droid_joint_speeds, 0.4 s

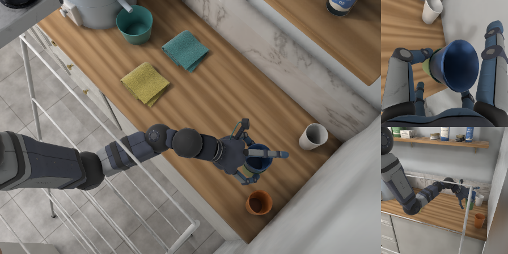R joints 21 12 99 36 -59 74, 445 -302 202, 54 -54 -65, -71 -71 0, 65, tips 0 -41 146, 99 0 141, 0 40 146, -90 0 145. Torso joints 565. Base. Camera 142 -329 1150, 24 22 -94, 72 -69 2

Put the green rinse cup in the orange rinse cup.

[0.55, 0.12, -0.09, -0.45, -0.20, 0.14, 0.67, 0.000, 0.000, 0.000, 0.000, 0.000, 0.000, 0.000, 0.000, 0.000, 0.000, 0.000, 0.000, 0.000, 0.000, 0.000, 0.000]
